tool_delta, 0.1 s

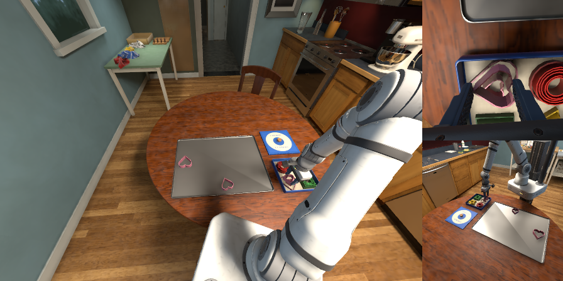R 421 692 344, 0 100 0, -11 0 99, 49. Base. Camera 1517, 0 75 66, 100 0 0

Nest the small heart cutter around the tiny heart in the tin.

R478499503500499504496 B500500500
